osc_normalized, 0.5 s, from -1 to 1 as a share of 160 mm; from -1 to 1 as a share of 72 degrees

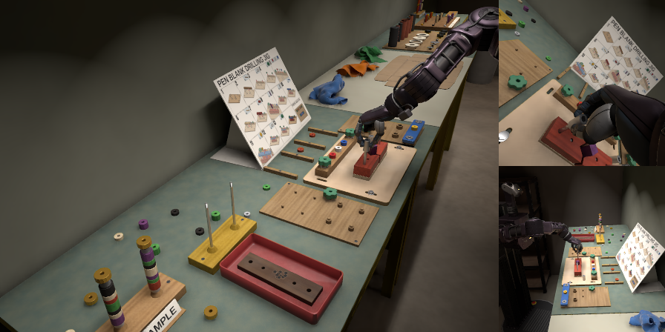R 475 35 104, 5 1 -100, 96 28 5, 9, tips 13 29 103, 20 51 105, 4 50 104, -8 36 47, -19 35 43. Base. Camera -28 862 588, 67 -55 -51, -65 -76 -5

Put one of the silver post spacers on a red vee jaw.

[-0.003, -0.002, -0.034, 0.000, 0.000, 0.000, 1.00, 0.000, 0.000, 0.000, 0.000, 0.000, 0.000, 0.000, 0.000, 0.000, 0.000, 0.000, 0.000, 0.000, 0.000, 0.000, 0.000, 0.000, 0.000]
